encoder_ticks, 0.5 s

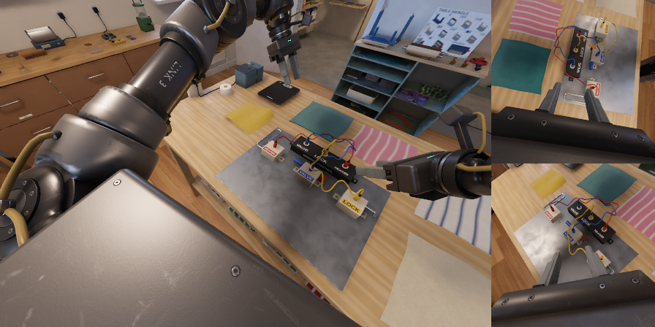R joints 126 33 -108 140 -49 -13 150, 450 -89 252, 43 47 -77, 74 -67 0, 46. L joints 112 9 -147 31 -39 88 45, 702 212 271, -12 -53 -84, -98 21 0, 45. Torso joints 732. Base. Camera 114 39 560, 51 32 -80, 53 -85 0
3486,2427,821,3640,1494,1902,3752,46,3317,2155,374,2405,1604,3051,2561,45,732,0,0,2048

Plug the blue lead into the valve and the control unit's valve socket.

done
